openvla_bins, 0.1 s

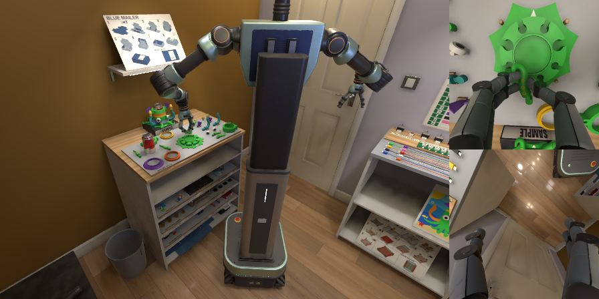R 828 -288 1481, -1 84 54, -100 -3 3, 126, tips 0 -75 146, 12 74 147, -12 74 147. L -243 -121 1472, 6 85 53, -73 40 -55, 8, tips 0 11 145, 12 -13 146, -12 -14 146. Base. Camera 1625, 1 -84 -54

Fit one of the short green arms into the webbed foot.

128 128 128 128 128 128 255 128 128 128 128 128 128 128 128 128 134 135 115 127 153 141 0 128 128 128 128 128 128 128 128 128 128 128 128
